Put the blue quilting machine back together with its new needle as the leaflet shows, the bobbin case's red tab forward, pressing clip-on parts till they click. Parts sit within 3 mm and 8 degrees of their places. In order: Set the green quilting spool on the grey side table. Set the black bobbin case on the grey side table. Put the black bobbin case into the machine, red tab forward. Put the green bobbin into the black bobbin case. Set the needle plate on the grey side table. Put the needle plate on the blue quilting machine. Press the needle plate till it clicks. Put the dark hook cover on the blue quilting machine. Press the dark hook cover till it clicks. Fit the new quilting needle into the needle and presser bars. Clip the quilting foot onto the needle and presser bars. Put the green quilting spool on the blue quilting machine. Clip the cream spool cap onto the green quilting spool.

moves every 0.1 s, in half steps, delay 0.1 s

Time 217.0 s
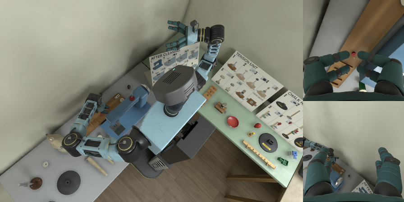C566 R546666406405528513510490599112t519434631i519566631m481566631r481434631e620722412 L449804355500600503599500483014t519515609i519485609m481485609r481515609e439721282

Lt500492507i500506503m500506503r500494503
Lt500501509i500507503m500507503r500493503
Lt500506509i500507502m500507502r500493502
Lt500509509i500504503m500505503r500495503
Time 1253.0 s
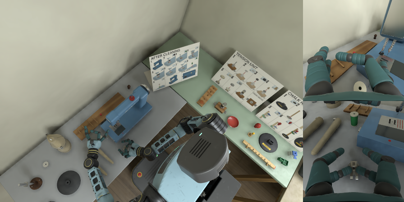C566 R491814293423558527533500594041t519471631i519528631m481513610r481489609e594762321 L447794319499518598600500501025t519475604i519434631m481434631r481575627e486754205

hold
hold
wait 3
Rt500494492i500505488m500499499r500501500
Rt500500482i500500482r500501500
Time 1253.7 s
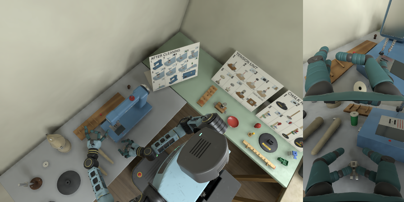C566 R491814293423558527533500594041t519471631i519528631m481513610r481489609e594762321 L447794319499518598600500501025t519475604i519434631m481434631r481575627e486754205

Rt500501483i500499483r500500499
Rt500504487i500496488r500500499
Rt500506493i500495492
Rt500508496i500493495
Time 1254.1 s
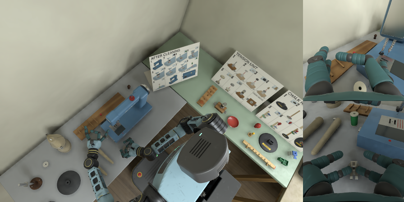C566 R491814293423558527533500594038t519473612i519527613m481513609r481489609e594762321 L447794319499518598600500501025t519475604i519434631m481434631r481575627e486754205

Rt500501500i500499500m500497499r500502499
Rt500503499i500493498m500491494r500509494
Rt500502499i500497499m500509500r500490500
Rm500511500r500488500
